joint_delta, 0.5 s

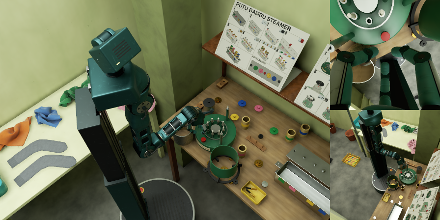R joints -18 -11 122 22 -77 135, 356 116 168, 12 -7 -99, -47 -88 1, 29, tips 0 -23 153, 20 11 153, -20 11 152. Torso joints 845. Base. Camera 111 -838 1648, 5 61 -79, 97 -22 -11

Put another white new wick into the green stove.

R253572366479567605501i500500499m500500500 B500500500
